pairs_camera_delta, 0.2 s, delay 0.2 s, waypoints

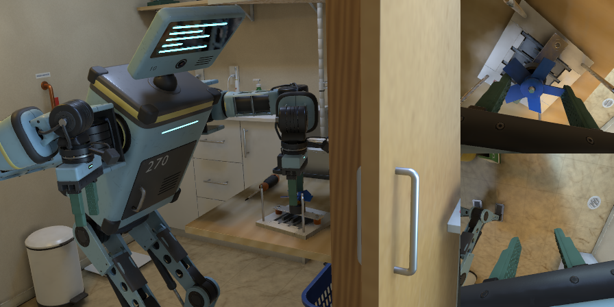R -303 130 1040, 7 96 26, -18 27 -95, 50. L 178 112 1321, 7 96 26, -32 27 -91, 73. Base. Camera 542, -7 -96 -26

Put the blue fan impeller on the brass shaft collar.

R: position x=+0 y=-1 z=-1 rotation rx=+0.3 ry=-0.5 rz=-0.3 | L: position x=+0 y=+4 z=+1 rotation rx=+0.1 ry=-0.4 rz=-0.2 grip=+11 | base forward=+0 left=+0 turn_left=+0.1
